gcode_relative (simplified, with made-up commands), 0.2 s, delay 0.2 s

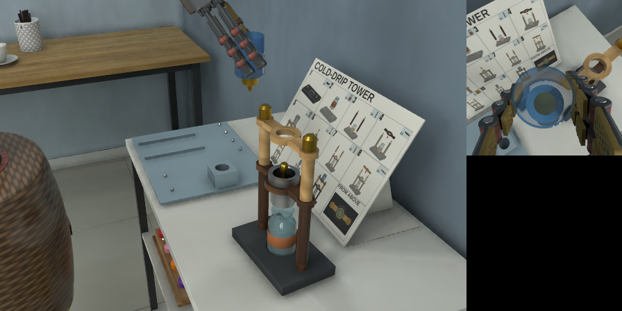R 566 -150 382, 45 -36 -81, -64 -77 -1, 55. Base. Camera 83 -908 664, 44 76 -48, 86 -51 -2

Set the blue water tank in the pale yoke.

G91 G1 X-1.8 Y-45.2 Z-5.7 A0.1 B0.4 C-4.2 S52.0
